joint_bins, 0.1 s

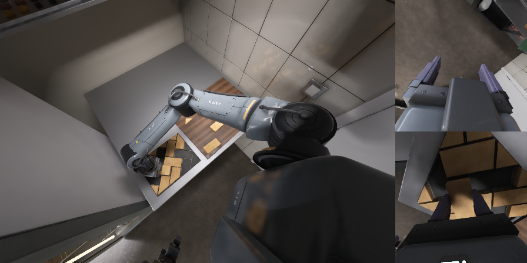R joints 69 13 -102 81 -70 -18 -43, 432 -38 62, 0 0 -100, 35 -94 0, 51. L joints -46 1 -4 129 17 -83 -13, 170 250 37, 0 0 -100, 0 -100 0, 94. Torso joints 613. Base. Head -64 67. Camera 185 -52 842, 17 -35 -92, -90 -43 0

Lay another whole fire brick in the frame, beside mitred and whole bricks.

128 128 128 128 128 128 128 116 128 128 128 128 128 128 128 255 128 128 128 128 128 128
